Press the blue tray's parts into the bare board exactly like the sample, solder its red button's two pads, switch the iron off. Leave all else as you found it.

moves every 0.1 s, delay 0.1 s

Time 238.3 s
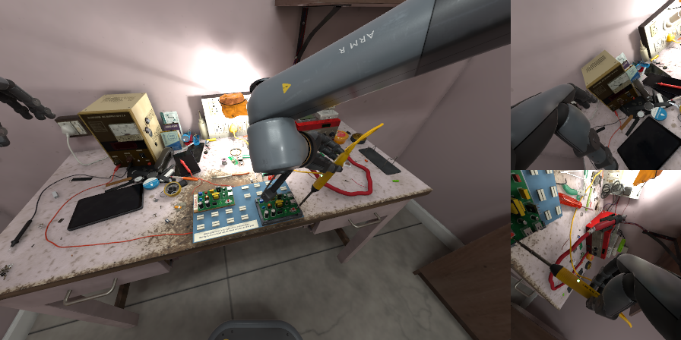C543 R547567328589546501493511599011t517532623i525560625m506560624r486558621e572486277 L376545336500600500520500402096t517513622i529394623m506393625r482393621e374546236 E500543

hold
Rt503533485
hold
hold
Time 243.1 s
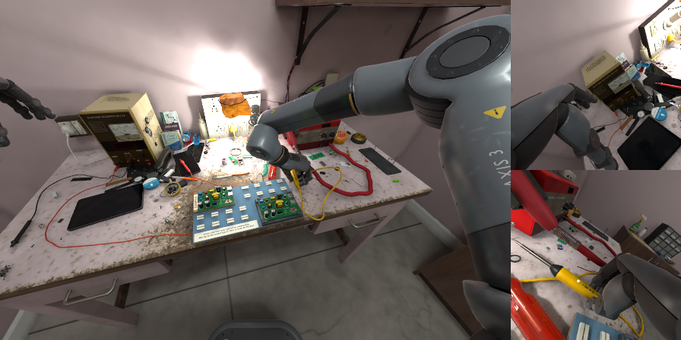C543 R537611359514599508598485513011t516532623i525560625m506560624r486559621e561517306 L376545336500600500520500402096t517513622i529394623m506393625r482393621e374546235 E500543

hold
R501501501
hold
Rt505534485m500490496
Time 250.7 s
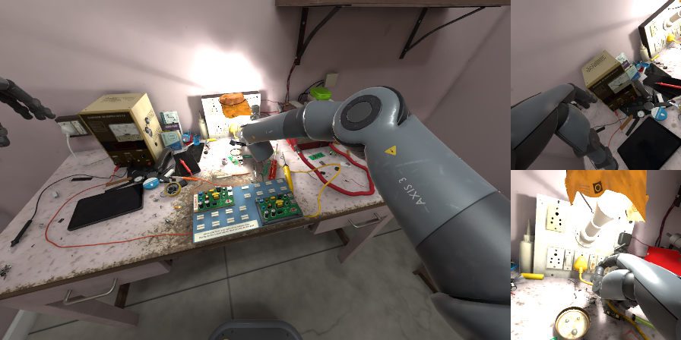C543 R485609412456577546519458589000t535578594i530610620m506540564r487538560e547533311 L376545336500600500520500402096t517513622i529394623m506393625r482393621e374546235 E500543

R500500501
hold
R500500500
R500502502
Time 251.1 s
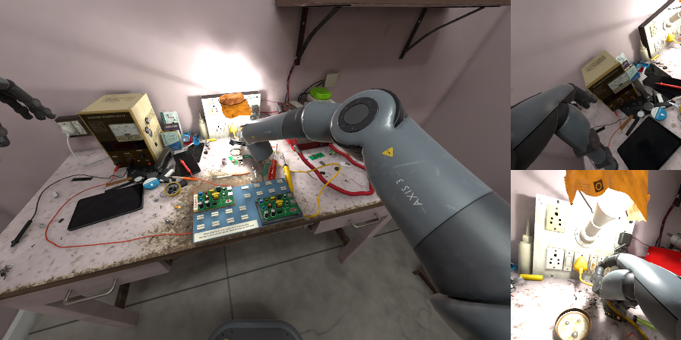C543 R485609413456577546519458589000t535578594i530610620m506540564r487538560e546534311 L376545336500600500520500402096t517513622i529394623m506393625r482393621e374546236 E500543

R498505507
R495509514
R493510522
R495508520e489531502
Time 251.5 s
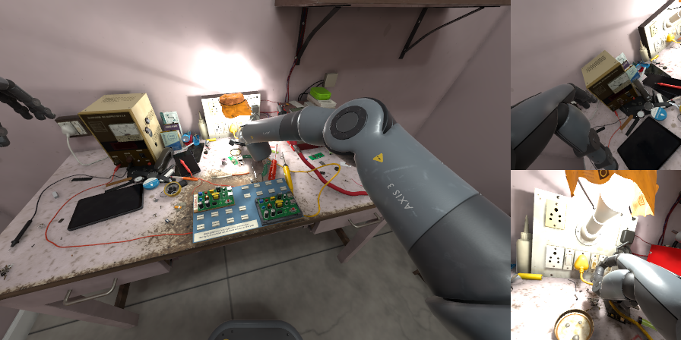C543 R483612418456577546519458589000t535578594i530610620m506540564r487538560e541542311 L376545336500600500520500402096t517513622i529394623m506393625r482393621e374546236 E500543

R498503512e498521502
R501500506500500500500e502510500
Re502504500
hold
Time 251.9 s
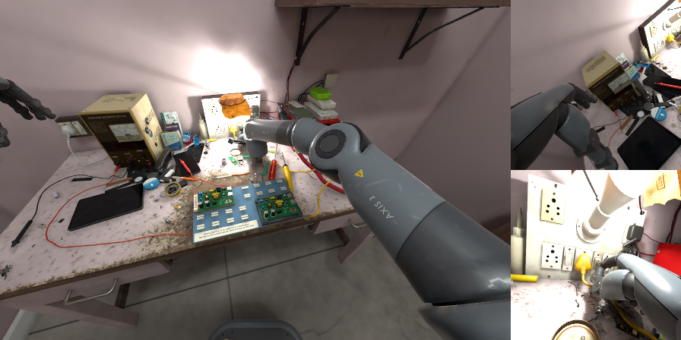C543 R482613422456577546519458589000t535578594i529605622m506540564r487538560e541548312 L376545336500600500520500402096t517513622i529394623m506393625r482393621e374546236 E500543

Ri501506498
Ri501507498
Ri501508497
Ri501509497
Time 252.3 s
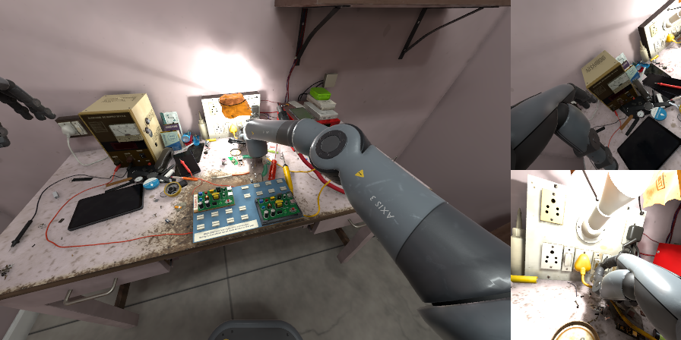C543 R482613422456577547520458588000t535578594i529604622m506540564r487538560e541548312 L376545336500600500520500402096t517513622i529394623m506393625r482393621e374546236 E500543

R501499498i501510497
R502495492i501511496
R506489482i501512495
R509482470i501509496
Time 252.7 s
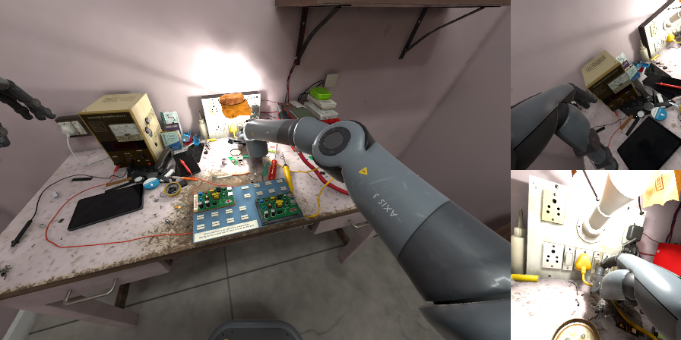C543 R483613420456577546519458589000t535578594i529609621m506540564r487538560e543545312 L376545336500600500520500402096t517513622i529394623m506393625r482393621e374546235 E500543

R513480461i500499501
R517482456i499494503
R520481455 L501500500
R521476458499501501500
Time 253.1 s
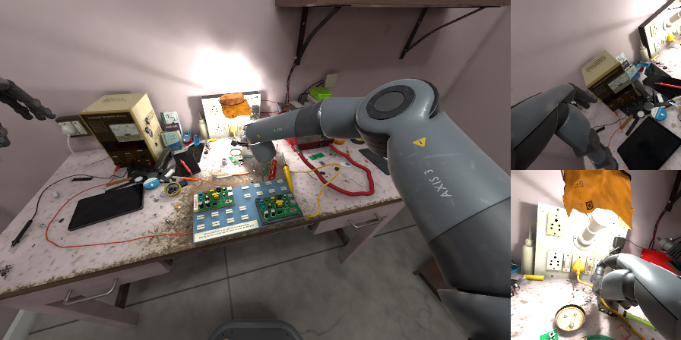C543 R490604403456577546519458589000t535578594i530612620m506540564r487538560e561525309 L376545336500600500520500402096t517513622i529394623m506393625r482393621e374546236 E500543

R520470462499502503500
R519463467499502504500i500499500
R518461474499502504500
R516463478498503504500
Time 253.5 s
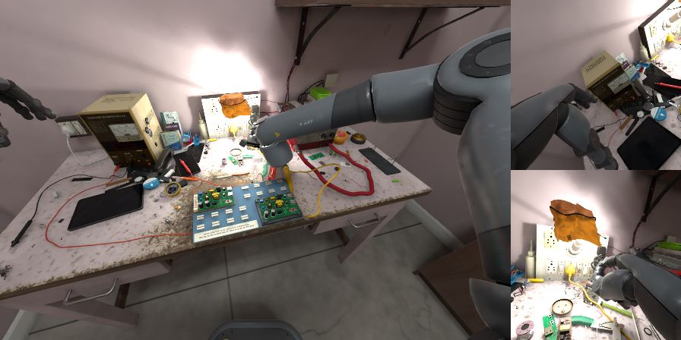C543 R497592389455576547523459588000t535578594i530610621m506540564r487538560e572515303 L376545336500600500520500402096t517513622i529394623m506393625r482393621e374546235 E500543

R513470483498502503500
R509479489499501503500e511485485 L499500500
R505488494e505491491
hold
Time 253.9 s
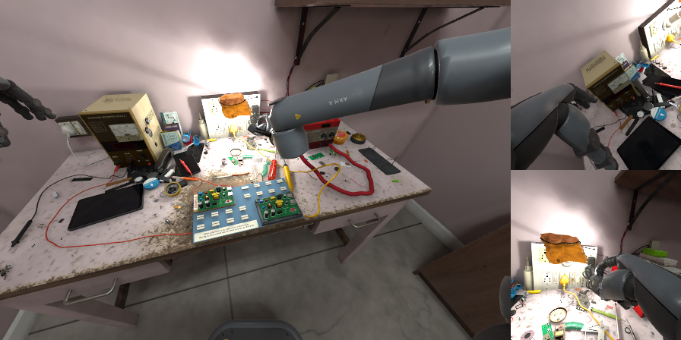C543 R503579382452574547528462588000t535578594i530610621m506540564r487538560e580506295 L376545336500600500520500402096t517513622i529394623m506393625r482393621e374546236 E500543

hold
hold
hold
hold
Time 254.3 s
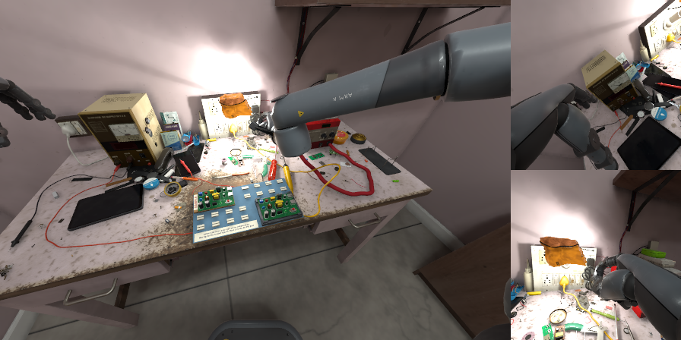C543 R504578381452574547528462588000t535578594i530610621m506540564r487538560e581505293 L376545336500600500520500402096t517513622i529394623m506393625r482393621e374546235 E500543

hold
hold
hold
hold
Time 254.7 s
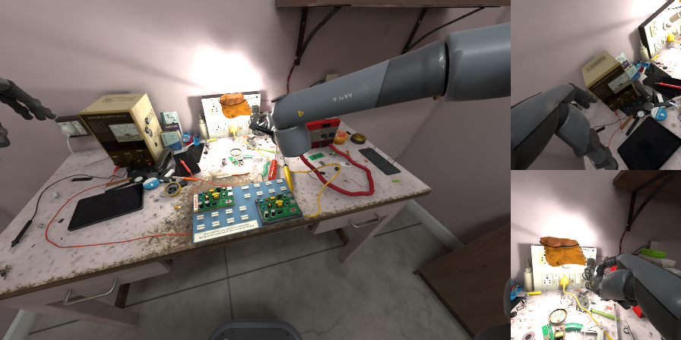C543 R504578381452574547528462588000t535578594i530610621m506540564r487538560e581505293 L376545336500600500520500402096t517513622i529394623m506393625r482393621e374546235 E500543

hold
hold
hold
hold
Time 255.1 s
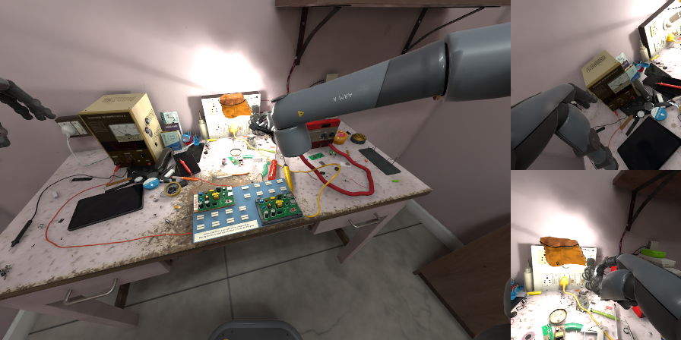C543 R504578381452574547528462588000t535578594i530610621m506540564r487538560e581505293 L376545336500600500520500402096t517513622i529394623m506393625r482393621e374546235 E500543

hold
hold
hold
hold
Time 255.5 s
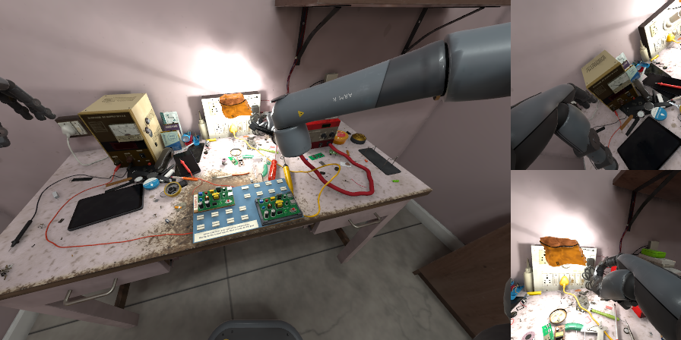C543 R504578381452574547528462588000t535578594i530610621m506540564r487538560e581505293 L376545336500600500520500402096t517513622i529394623m506393625r482393621e374546235 E500543

done
